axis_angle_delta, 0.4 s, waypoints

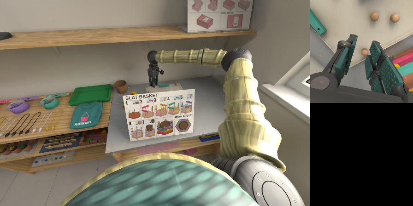R 821 -270 112, -1 0 -100, -54 84 1, 27. Base. Head -20 47. Camera 125 -28 656, 64 -23 -73, -34 -94 0

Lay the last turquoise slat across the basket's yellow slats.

position: 3.8 -8.6 -2.7; rotation: 0.01 -0.01 1.00 25.5
